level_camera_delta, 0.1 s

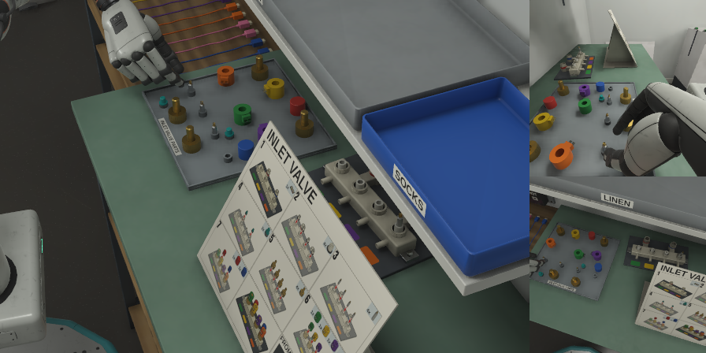R -220 1063 1498, 57 82 3, 9 -3 -100, 14, tips 21 41 177, 22 92 179, 9 61 105, -14 57 94, -31 56 84. Base. Camera 1130, -2 68 74, 100 3 0

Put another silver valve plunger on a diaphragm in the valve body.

R510515501500499499495t501505499i501494498m499500500r500500498l501500499 B500500500
